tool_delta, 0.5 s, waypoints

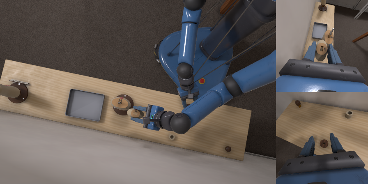R 276 1317 42, 24 64 -73, -95 0 -31, 50. L -8 1076 0, -74 65 16, 22 0 98, 38. Base. Camera 1389, 0 100 9, 100 0 0

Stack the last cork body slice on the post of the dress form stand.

R500500500 L568528534501501500477
